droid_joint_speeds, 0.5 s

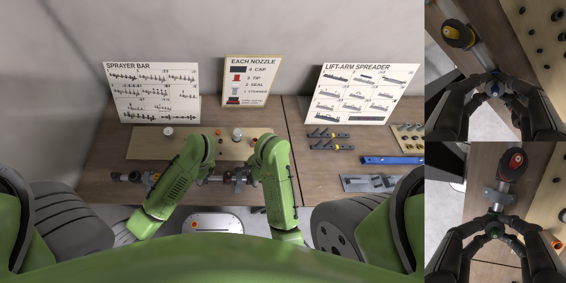R joints -9 -38 36 116 117 152 111, 297 -164 107, 0 0 -100, 97 26 0, 8, tips 19 -12 145, 18 12 145, -18 11 145, -18 -12 145. L joints -36 -49 71 83 131 133 -48, 299 35 108, 0 0 -100, 82 -58 0, 12, tips 19 13 145, 18 -15 146, -18 -13 145, -18 13 145. Torso joints 832. Base. Head 0 63. Camera 93 -2 808, 45 0 -89, 0 -100 0

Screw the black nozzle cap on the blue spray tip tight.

[0.00, 0.14, -0.20, 0.14, -0.18, 0.20, 1.07, 1.00, -0.001, -0.005, 0.005, 0.000, 0.003, 0.004, 0.000, 0.001, 0.000, 0.000, -0.003, 0.000, 0.00, -0.17, 0.30, -0.22, 0.10, -0.15, -1.89, 1.00, 0.000, 0.002, 0.000, 0.000, 0.000, 0.000, 0.000, -0.002, 0.002, 0.000, 0.002, 0.000, -0.007, 0.000, 0.000, 0.000, 0.00, 0.00]
